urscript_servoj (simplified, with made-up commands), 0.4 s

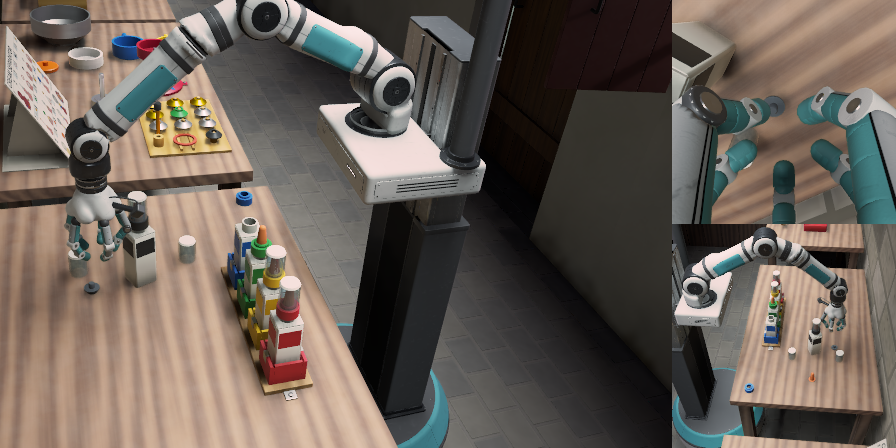R joints -7 54 78 0 49 5, 693 78 143, -1 0 -100, 100 2 -1, 44, tips 0 -30 146, 28 -10 146, 18 24 146, -18 24 146, -29 -9 146. Torso joints 771. Base. Camera 737 1358 1093, -34 -75 -56, -94 34 11
servoj([-0.1188, 0.9407, 1.3539, 0.0083, 0.8505, 0.0925])
rq_move(184)
set_thumb([0.000, -0.030, 0.146])
set_index([0.028, -0.010, 0.146])
set_middle([0.018, 0.024, 0.146])
set_ring([-0.018, 0.024, 0.146])
set_little([-0.029, -0.009, 0.146])
set_torso([0.771])
set_base([0.000, 0.000, 0.0000])

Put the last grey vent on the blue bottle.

servoj([-0.0673, 1.1043, 1.2289, 0.0047, 0.8044, 0.0956])
set_index([0.029, -0.009, 0.146])
set_ring([-0.017, 0.024, 0.146])
set_little([-0.028, -0.010, 0.146])
set_base([0.000, 0.000, -0.0001])
